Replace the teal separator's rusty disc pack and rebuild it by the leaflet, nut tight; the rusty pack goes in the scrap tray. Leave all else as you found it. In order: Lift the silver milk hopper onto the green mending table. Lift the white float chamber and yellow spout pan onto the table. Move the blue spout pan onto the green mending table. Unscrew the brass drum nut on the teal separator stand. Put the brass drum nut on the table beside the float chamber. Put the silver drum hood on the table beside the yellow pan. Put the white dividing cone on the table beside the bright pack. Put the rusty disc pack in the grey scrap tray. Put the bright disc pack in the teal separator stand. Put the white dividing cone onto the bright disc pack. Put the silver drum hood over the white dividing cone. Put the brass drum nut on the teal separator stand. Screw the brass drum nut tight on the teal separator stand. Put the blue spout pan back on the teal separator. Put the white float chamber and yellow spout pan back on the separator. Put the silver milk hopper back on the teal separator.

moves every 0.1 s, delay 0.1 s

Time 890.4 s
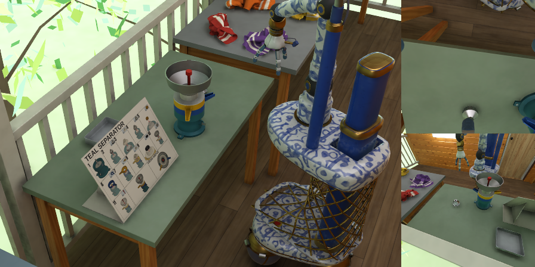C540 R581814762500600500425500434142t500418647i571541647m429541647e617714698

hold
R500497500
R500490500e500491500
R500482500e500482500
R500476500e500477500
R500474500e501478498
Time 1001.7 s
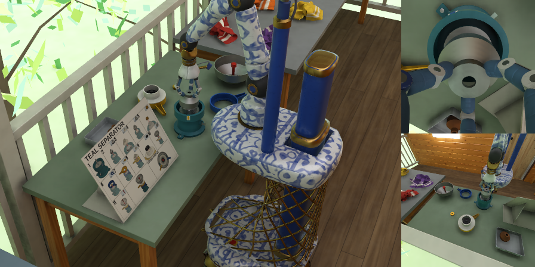C540 R487825719500600500481500402038t500474646i524514646m476514645e535703691

R500509500
R500511501
R501511500
R501511500
R500511500
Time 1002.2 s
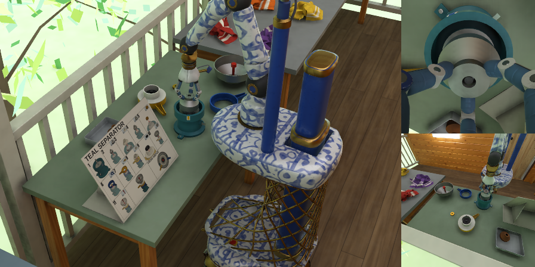C540 R487831719500600500481500402038t500474646i524514646m476514645e531704694

R500510500
R500508500i469483481m530486484
R500505500
hold
hold
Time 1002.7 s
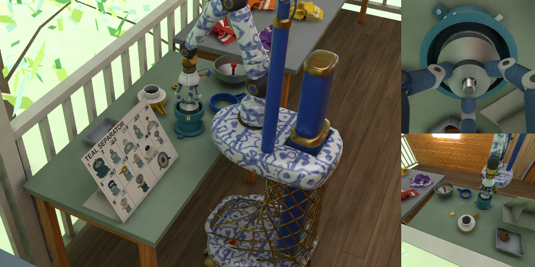C540 R487834719500600500481500402038t500475645i524514646m476514645e529705695

Rt500511496i483491493m516492494
Rt500499500i500499500m501500500
Ri501500500m499500500
R500500500t500499500i501500500m499501500
Rt500499500i501501500
R500497500t500498500i502501500m499501500
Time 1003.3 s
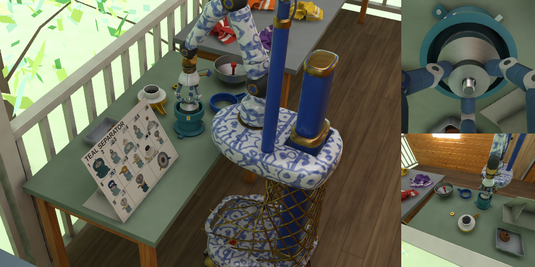C540 R487834719500600500481500402043t500472646i526515646m473515646e529705695

R500487500t500491500i507504500m494504500
R500477501t500491501m492505500
R499473504m495503500
R498474509
R494484524
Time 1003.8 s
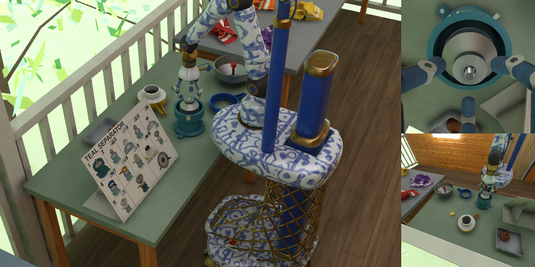C540 R486825720500600500481500402059t500463647i532519646m467519646e536702691

R491497538
R489510548
R488516551e475517531
R488520552501500500500
R488523551
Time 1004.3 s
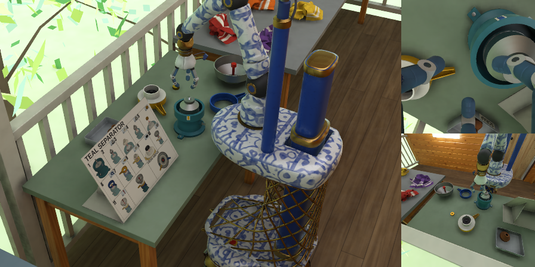C540 R481827742500600499481499402060t500463647i533519646m467519646e526710705

R489525550
R488526550
R488526549501500500500
R488527549
R488528549
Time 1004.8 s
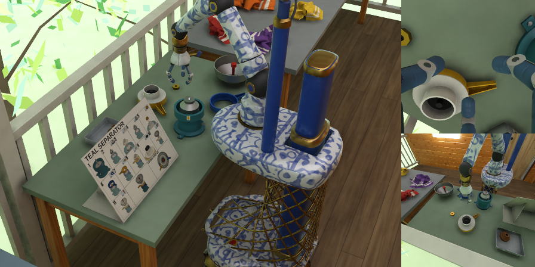C540 R475840769501600499481499402060t500463647i533519646m467519646e516727724

R488528548502499501500
R488528545
R489526542
R491521533
R494514522
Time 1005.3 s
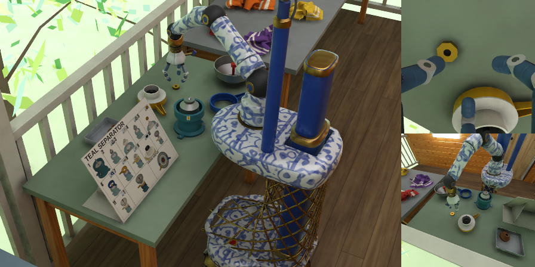C540 R470855793500600499481499402060t500463647i533519646m467519646e511750738

R496507511501500500500
hold
hold
R500500499
R500502499
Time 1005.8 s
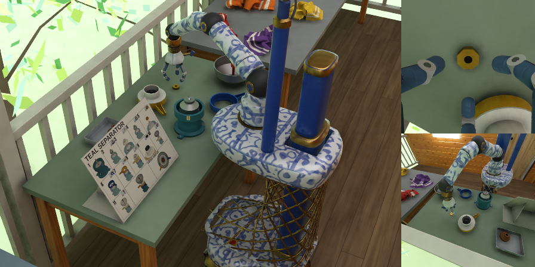C540 R469857797501600500481500402060t500463647i533519646m467519646e511754740

R499511500
R499520500
R499524500
R500524500
R500519500
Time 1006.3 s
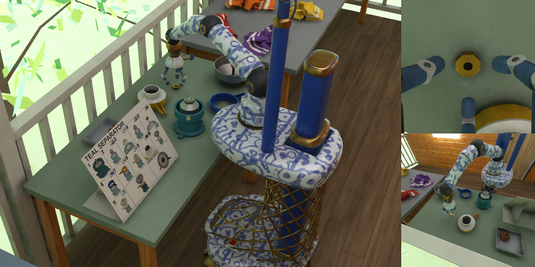C540 R469866797501600500481500402060t500463647i533519646m467519646e509760741

R500514500
R500507500
R500502500
hold
hold
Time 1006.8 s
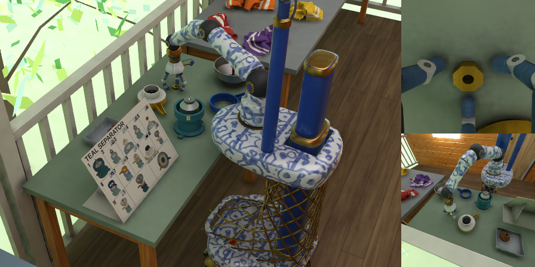C540 R469871797500600500481500402060t500463647i533519646m467519646e509763742

R501500501t500506500i496497500m504497500
Rt500511500i491494500m509495500
Rt500512500i490494500m510494500
R501500500t500512500i490494500m510494500
Rt500511500i490494500m510494500
Rt500505500i491495500m510494500
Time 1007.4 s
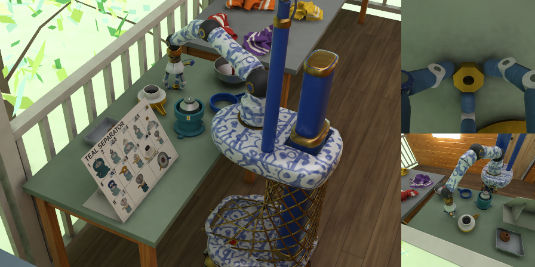C540 R469871797500600500481500402034t500477647i522513647m477513646e509763742

Ri499500500m501500500
Rt500511495i487493493m512493494
R500501500t500521489i475486484m524486485
R500498500t500527484i468482477m532482477
R500489500500499500500
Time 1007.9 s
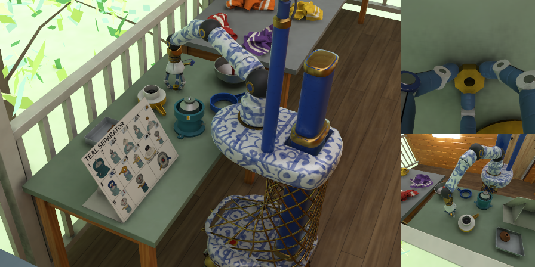C540 R469871797500600500481500402028t500480646i519511646m480512646e509762742

R501478498500497500500t500524486i470483479
R503467488500492500500m531481478
R505460478500486500500
R508460468499483500500e510451480
R510463462499482500500
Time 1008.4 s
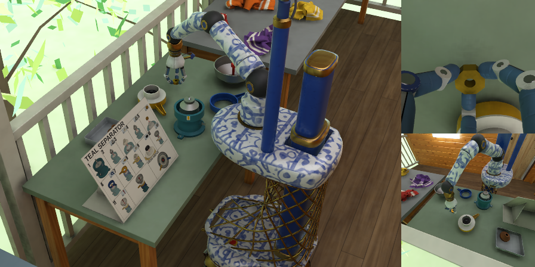C540 R470856791500600501496501400027t500481646i519510646m480512646e513744736

R511466458499481499500
R511468455499481499500
R511471454499481499500i469484479
R511473453499481499500
R511474452499482500500
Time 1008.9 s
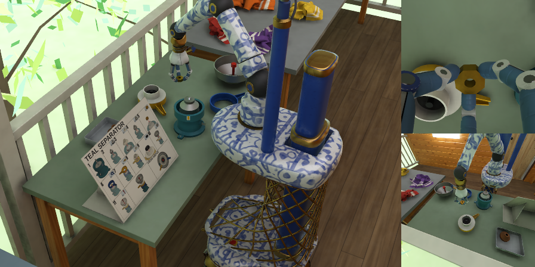C540 R476839768500600501530501405027t500481646i519511646m480512646e522722722

R511476451499482500500
R512477450498481499500
R511479450498481499500
R511480450499481499500
R511483449499481500500
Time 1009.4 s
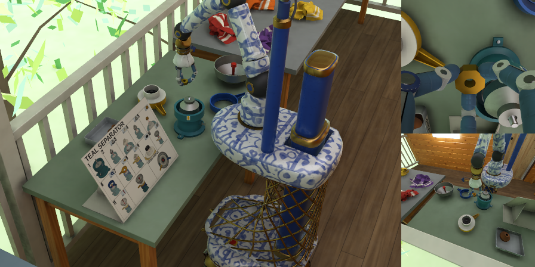C540 R481827742500600501561501420027t500481646i519511646m480512646e532708705

R511487450499482500500
R511493455499484499500
R508501467499488499500
R504507480498492499500t500523487i469485479m531480477
R501506492498496500500
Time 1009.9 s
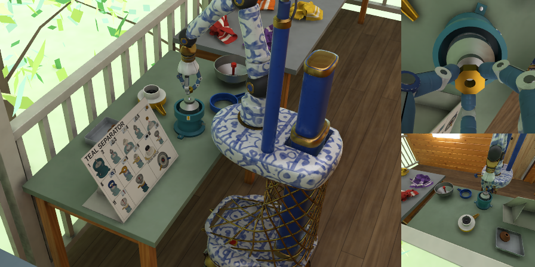C540 R486823720500600501580501440027t500481646i519511646m480512646e538702694

R500503498499498500500
hold
hold
R499504502
R498508503
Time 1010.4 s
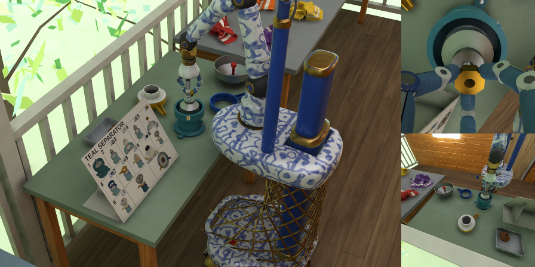C540 R486825719500600500582500442027t500481646i518511646m479511646e537703695

R498510502
R499508501
R500505500
Ri470484480m532482478
hold
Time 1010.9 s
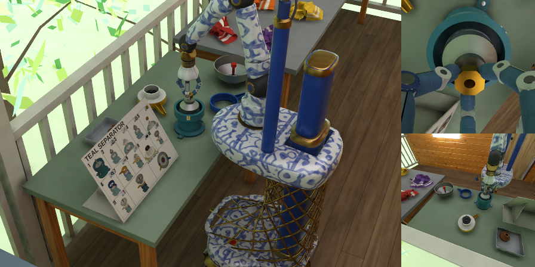C540 R486828720500600500582500442027t500481646i518511645m479511646e535704697

hold
R500502500
R499501501
R499501500
hold
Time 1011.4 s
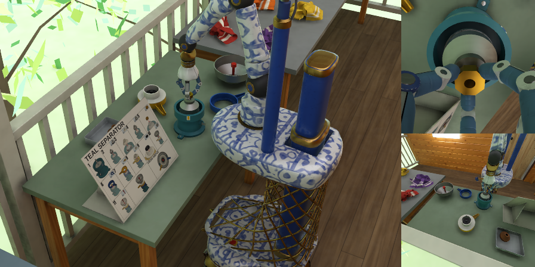C540 R485828720500600500582500442027t500481646i519511645m480512646e535704697

R500501498
R501501498
hold
R502501500
R502500501
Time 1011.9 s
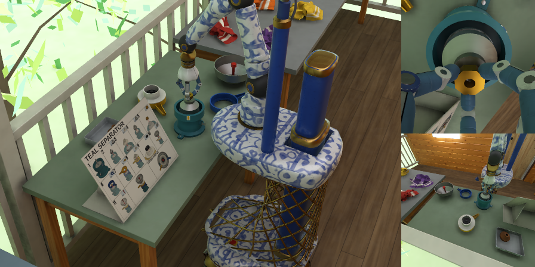C540 R486828719500600500582500442027t500481646i519511645m479512646e535704697

hold
R501499502
R500499503
R499499502
hold
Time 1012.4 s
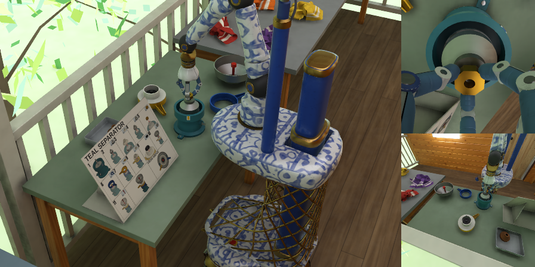C540 R486828720500600500582500442027t500481646i518512645m479512646e535704698

R499501501
R500502500
hold
hold
hold
R500499501501523500500t499522488i471485481m532483478
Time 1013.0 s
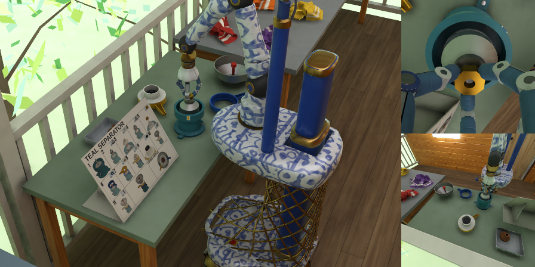C540 R486829720500600500582500442027t500481646i518511645m479512646e535704698

R500499501501547500500t499521489i472485482m532483479
R500499501500556501500
R500500501500556501500t499520489i472486483m531484480
R499500501500557500500
R499500500500557500500t499520490i472486483m530483480
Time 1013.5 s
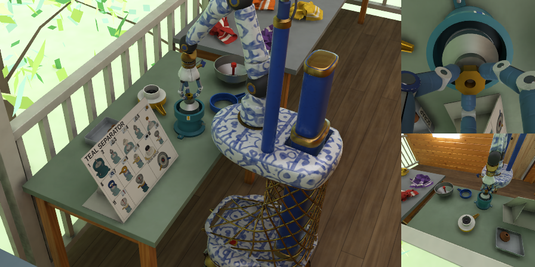C540 R486829720500600500511500401027t500481645i519511646m480513646e533704695

R499499501501557500500t499519490
R498499501501557500500t499519490
R498500501500557501500t499519490m529482480
R498500502500557501500
R497500502501557500500e493500491
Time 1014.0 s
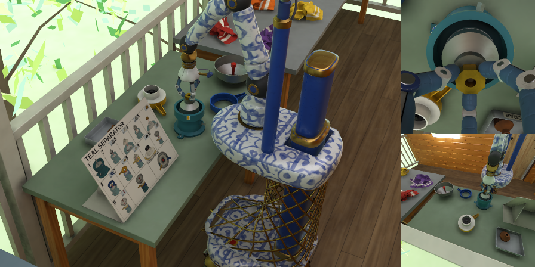C540 R487829719500600500419500441027t500481646i520510646m481513645e531704691

R497500502501557500500t499519490i470489482m528481480
R497499503501558501500
R498499503500557501500t499521490i468492483m526481481
R498499503501557501500
R498499504501557500500
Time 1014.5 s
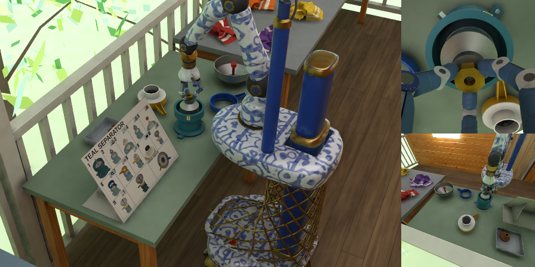C540 R487829719501600499408501539027t500479646i522508646m482512645e529704688

R498499504501558501500
R498499504501557501500
R499499504501557500500t500523488i469494483
R499499504501557500500
R499499504501557500500e493501490
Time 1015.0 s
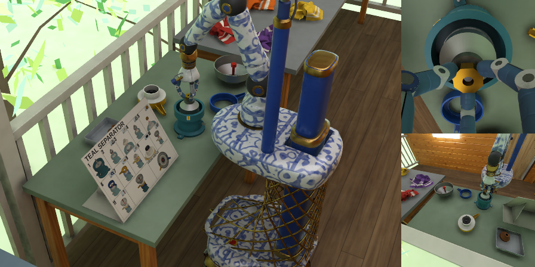C540 R486829719501600499488501599027t500478647i520508646m481510645e526704684

R500499504501558500500i471493484m527484481e493501490
R500500504501558500500e493502490
R501500504501557500500e494502490
R502499503500557500500e493502490
R502499502500557500500t499523488i475490485m531487481
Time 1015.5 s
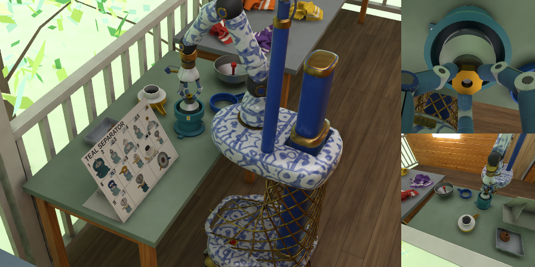C540 R486829720500600500580500560027t500479646i516511645m477508646e523705679

R502500502500557499500
R501499501500557499500
R501499501500557499500t499522489i476489485m532487481
R501499501500557500500
R501499501500557500500t499521490i476487485
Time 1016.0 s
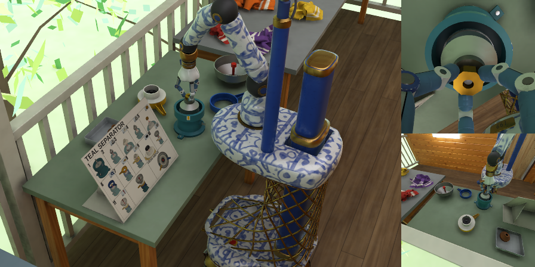C540 R487830720500600500592500461027t500481646i516512646m477510646e518707673

R500499500500553499500t499520490e480514473
R499499500500533499500
R499499500500512500500t499520489i475486484m532486480
Rt499519490m532483479
Rt499519490m531484480
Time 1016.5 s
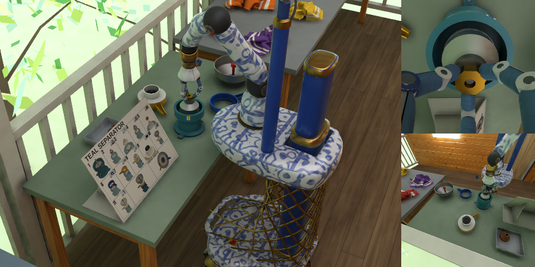C540 R487830720500600500552500415027t500482646i518512646m479513646e513711666

Rt499515493i479489489m524487487e498502497
Rt500505498i492496497m509495497
R499498500t500499500i501500500m500501500e497502495
Rt500499500i501500500m499501500e496503494
R499498500500496500500t500498499i501501499m499501499
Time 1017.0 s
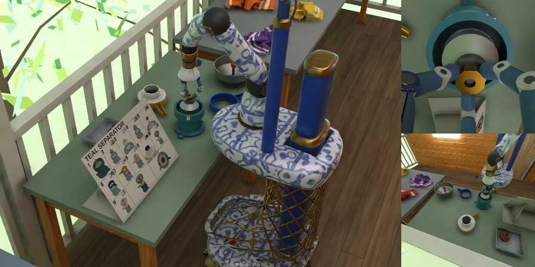C540 R487829720500600500553500415031t500480646i520513647m478514647e511712664

R500499500500477500500i501501499m498500499
R501500500500456500500t500493500i504502500m495502500
R501500500501446500500t500489500i506503500m494503500
R500500500501444501500t500491501i505502500m495503500
R500499500500444501500m497502500
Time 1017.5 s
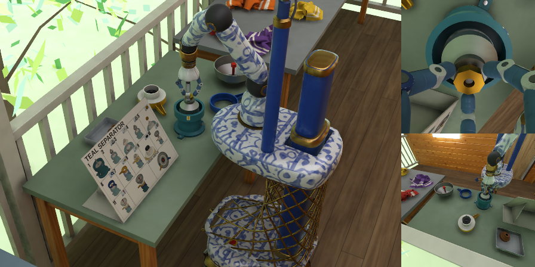C540 R487829720501600500593500464044t500471646i525515646m472516646e516708670

R501499500500444500500i502500500m500500501
R501500499500444500500m502499500
R500500499500444500500m502499500
R500499500500443500500
R500499500500443501500
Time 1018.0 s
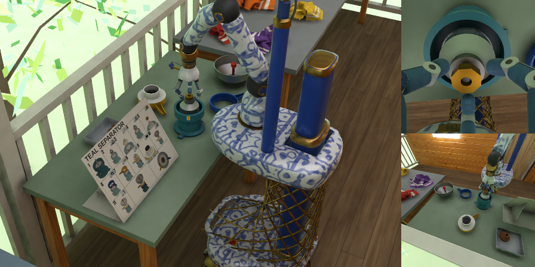C540 R487829720501600500578499562048t500468646i527516646m472516646e522705678

R500500500500444501500
R501500500500444500500
R500500500500444500500
R500500500500444500500
R500500500500444500500
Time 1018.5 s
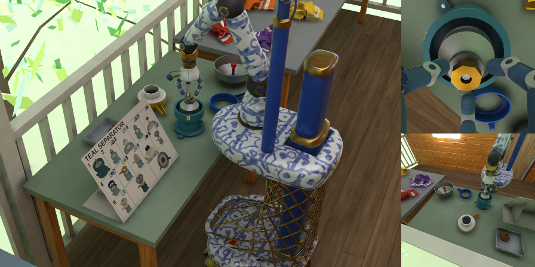C540 R487829720500600500485500599047t500468646i527516646m472516646e526704683

R500499500500444500500
R500499500500443500500
R500500500500444500500
R500500500500444500500
R501500500500444500500
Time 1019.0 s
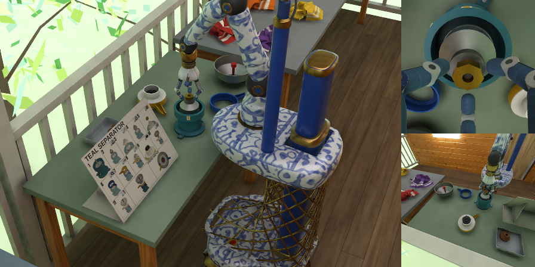C540 R486829720500600500407500537047t500468646i527516646m472516646e528704687

R501500499500444500500
R500500499500443500500
R500500500500443500500
R500499500500443500500
R500499500500444500500
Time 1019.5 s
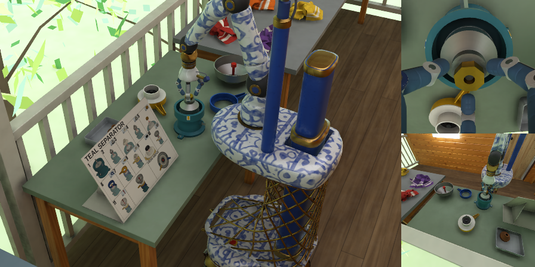C540 R486829719500600500421500438047t500468646i527516646m472516646e531703690

R500500500500444499500
R500500500500443499500
R500500500500443500500
R500500499500444500500
R501500499500444500500
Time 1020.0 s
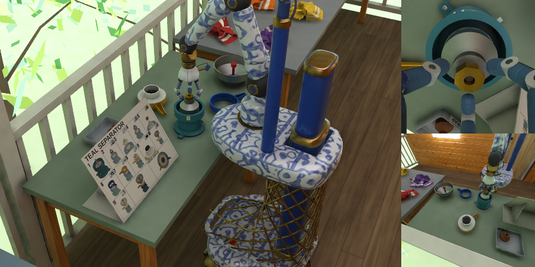C540 R486829719500600500514500401047t500468646i527516646m472516646e533703693

R501500500500443500500
R500500500499447500500
R500500500499467499500
R500500500500488500500
hold
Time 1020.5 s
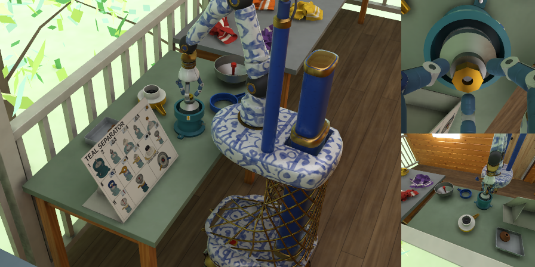C540 R486829719501600500582499442047t500468646i527516646m472516646e534704696

hold
Rt500503500i498499500m502499500
Rt500508500i493496500m507496500
Rt500512500i490494500m510494500
Rt500512500i490494500m510494500
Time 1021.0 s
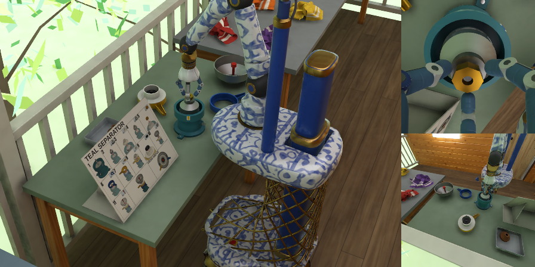C540 R486829719500600500582500442035t500475647i522513646m477513647e534704695

Rt500502499i497499499m503498499
Rt500507496i491495495m511493494
Rt500514492i483490489m519489488
Rt500518491i479488487m523486486
R500499500500504500500t500515493i483490491m519488490
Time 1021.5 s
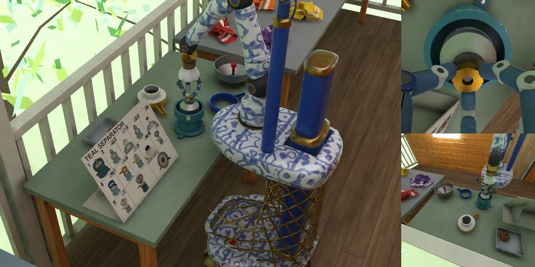C540 R486829719500600500582500442028t500478646i518511645m480512646e534704695

R500499501500523500500m518488490
R500499501500544500500
R500499500500554500500t500515493i482489490m519487489
R500499500501557500500t500518492i480488488m522485487
R501499501501557500500t500520490i477486486m524484485
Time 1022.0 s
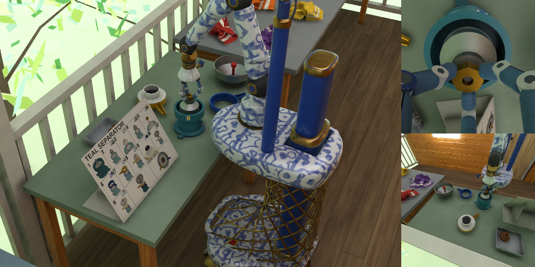C540 R486829719500600500521500402028t500478646i519511645m480512646e533704693

R501499501500557500500t500521489i476486484m526483483
R500499501500556500500e495500491
R500499501500557500500i476485484
R501498501500557500500
R501498501500557500500
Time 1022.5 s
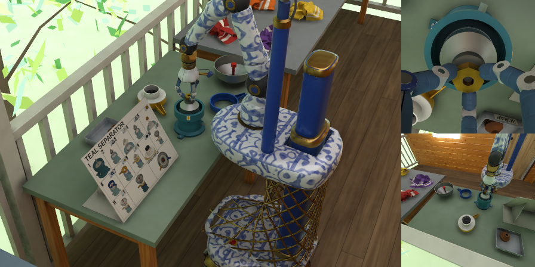C540 R487829719500600500426500433028t500479645i518511645m481513646e530704690

R501499501500556500500
R501499501500556500500m525481483
R501498501500557500500
R501499501500557500500
R501499501500557500500
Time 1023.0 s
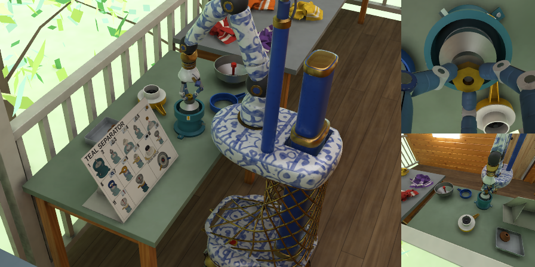C540 R487829719500600500405500530028t500479645i519511645m481512646e529704687

R501499501500556500500
R501499501500557500500e494500490
R501499501500557500500m523481483
R501499500500557500500
R502499500500556500500
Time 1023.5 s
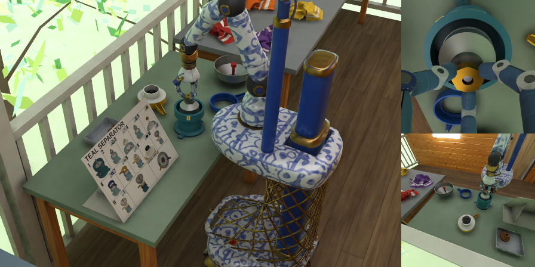C540 R487829719500600500478500598028t500478646i519510645m481511646e526704682

R501499500500557500500
R501499500499556500500
R501499500499557500500
R501499500500557499500
R501499500500556499500
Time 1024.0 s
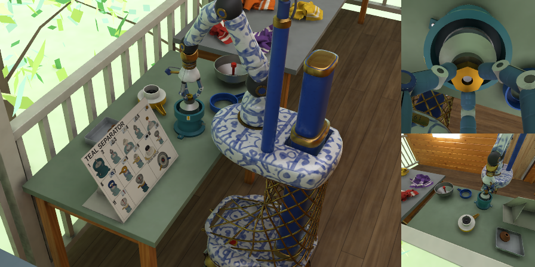C540 R487830719500600500574500568028t500477646i519510645m481511646e522705678

R501499500500556500500i476487486m523482484e491504486
R501499500500557500500
R501499500500557500500
R500499500499557500500
R500499500499556500500
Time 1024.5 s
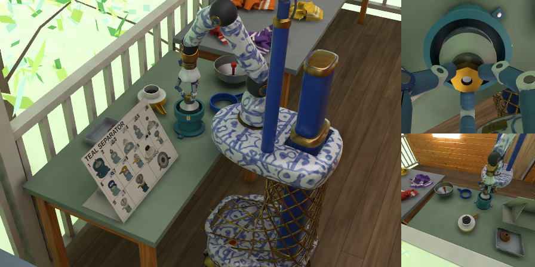C540 R487830719500600500595500470028t500477646i517511645m480510646e517708671

R500499500500556499500i478486486m525483483
R500499500500553499500e481515474
R499498501500533500500e484513479
Ri479485486
hold
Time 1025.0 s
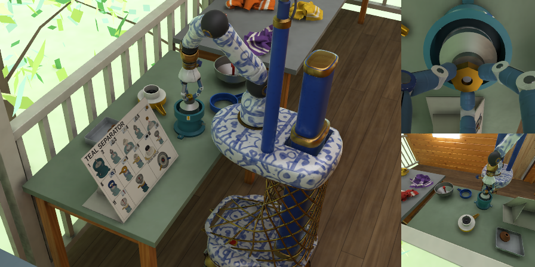C540 R487830719500600500552500415028t500478646i517511645m480511646e510713662

R500499501500500500500
hold
R500498501t500517492i484488490m519486488
Rt500506498i494496497m507495497e499502498
Rt500499500i500501500m499500500
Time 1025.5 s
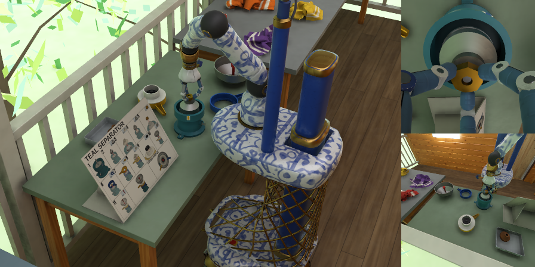C540 R487830719500600500552500414029t500477646i518511645m479511646e510713661

R500497501i501500500m499500500e497503495
R500497501500495500500t500498500i501500500m499500500e497503495
R500499500500476500500t500498500i502500500m499500500
R500500500500455500500t500494500i505502500m496502499
R501500501500446500500i507503500m496503500
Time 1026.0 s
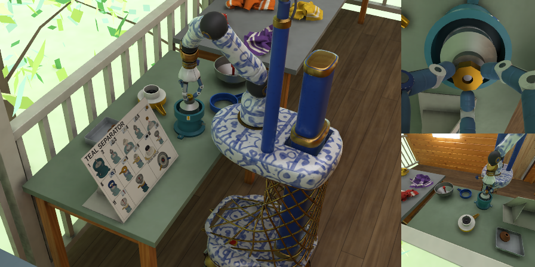C540 R487829720500600500577500436036t500474646i521513646m477513646e511712663

R500500500501444500500t500496500e518487523
R500500499501443500500t500498501i504502501
R500499500500443501500
R500500500500444500500t500499500m499501500
R500500500500444500500t500499500
